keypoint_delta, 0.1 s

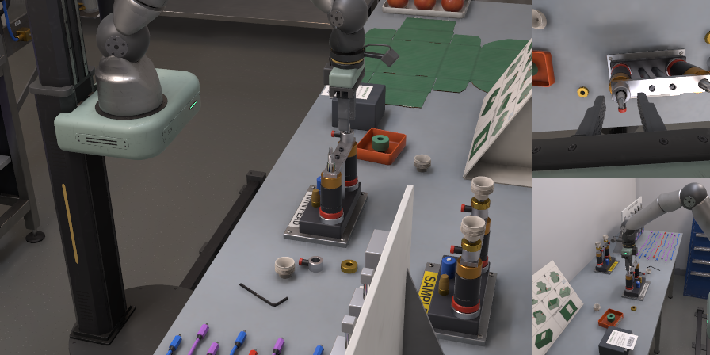R 132 800 1605, 0 100 0, -30 0 -95, 42. Base. Camera 999, -2 50 87, 100 4 0

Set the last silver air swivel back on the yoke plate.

R499473495499500501499500501 B500500500
